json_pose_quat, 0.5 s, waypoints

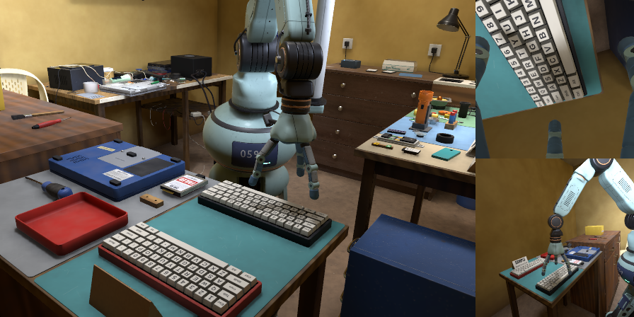R 459 37 914, 6 -2 -100, 0 100 -2, 139, tips 0 -78 148, 67 38 149, -67 39 149. Base. Camera 1238 -121 1257, -93 5 -35, 5 100 3
{"arm": {"position": [0.459, 0.037, 0.914], "rotation": [0.031, 0.000, 0.999, -0.008], "gripper": 0.139, "thumb": [0.000, -0.078, 0.148], "index": [0.067, 0.038, 0.149], "middle": [-0.067, 0.039, 0.149]}, "base": [0.000, 0.000, 0.000]}

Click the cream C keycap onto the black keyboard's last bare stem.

{"arm": {"position": [0.435, 0.050, 0.976], "rotation": [0.140, 0.220, 0.965, -0.015], "gripper": 0.142, "thumb": [0.000, -0.081, 0.147], "index": [0.071, 0.041, 0.147], "middle": [-0.071, 0.041, 0.147]}, "base": [-0.001, 0.000, 0.000]}
